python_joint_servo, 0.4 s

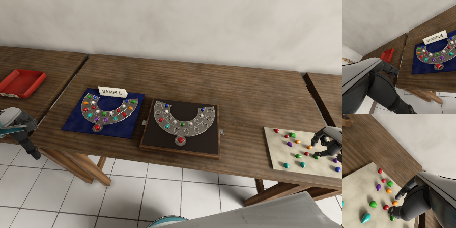R joints -40 35 46 112 51 -54 1, 260 -564 62, 1 -1 -100, 94 -34 1, 11, tips 15 29 125, 15 65 125, 7 44 74. L joints 53 70 -57 138 39 -90 81, 412 302 199, 2 1 -100, -94 -34 -2, 96, tips 15 12 123, 21 -106 124, 4 -106 125. Torso joints 365. Base. Head -12 53. Camera 122 -16 593, 59 -13 -80, -21 -98 0
right.servo_j([-0.695, 0.606, 0.796, 1.962, 0.890, -0.948, 0.019])
right.gripper.move(0.011)
right.move_thumb(0.015, 0.029, 0.125)
right.move_index(0.015, 0.065, 0.125)
right.move_middle(0.007, 0.044, 0.074)
left.servo_j([0.933, 1.216, -0.994, 2.403, 0.672, -1.575, 1.416])
left.gripper.move(0.096)
left.move_thumb(0.015, 0.012, 0.123)
left.move_index(0.021, -0.106, 0.124)
left.move_middle(0.004, -0.106, 0.125)
torso.move(0.365)
base.move(0.000, 0.000, 0.000)
head.move(-0.211, 0.925)

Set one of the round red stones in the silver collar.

right.servo_j([-0.679, 0.601, 0.765, 1.932, 0.873, -0.922, 0.008])
left.servo_j([0.933, 1.215, -0.994, 2.403, 0.672, -1.576, 1.416])
